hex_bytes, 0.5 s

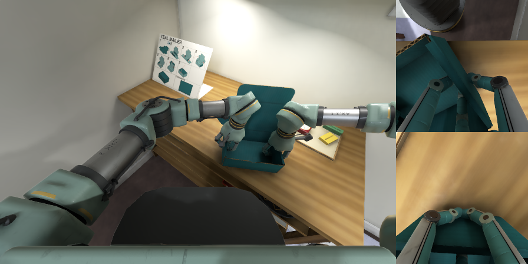R 346 550 327, 17 99 -2, -55 8 -83, 3, tips 0 -7 144, 1 3 144, -17 9 140. L 128 532 358, -10 100 1, -99 -10 14, 3, tips 0 18 144, 5 -2 145, -4 -2 145. Base. Head 0 50. Camera 567, 0 77 64, 100 0 0

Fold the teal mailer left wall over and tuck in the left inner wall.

7FA7FD7FE800800800E5F8008008008008008008008008007F7809800800800800CD48008008008008008008008008008BC4D0AE2800800
